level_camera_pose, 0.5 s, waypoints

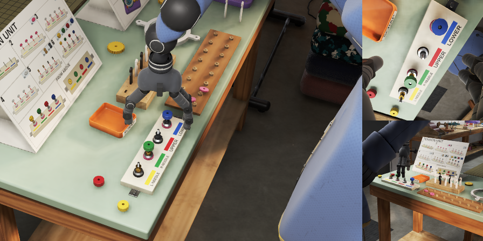R 3 1109 1163, 0 100 0, 100 0 2, 131, tips 0 -78 177, 15 75 178, -15 76 178. Base. Camera 2071, 4 69 72, 100 -6 0
R501777541500600500600500502131t500500500i500500500m500500500 B500500500

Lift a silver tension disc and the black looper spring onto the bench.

R501779541500600500600500502097t500514500i500477500m500478500
